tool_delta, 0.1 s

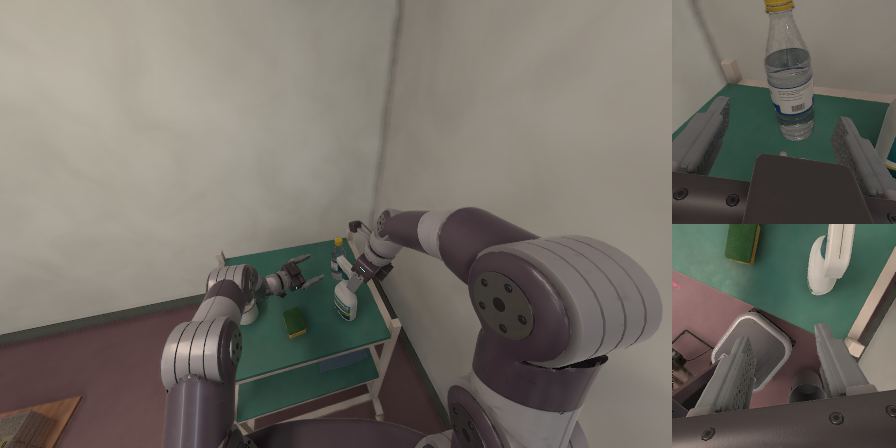R 63 486 389, -26 95 16, 66 5 75, 54. L -89 682 612, 76 19 62, 55 32 -77, 94. Camera 1617, 0 60 80, 100 0 0

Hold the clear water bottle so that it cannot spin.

R500500500 L498501518499500494500
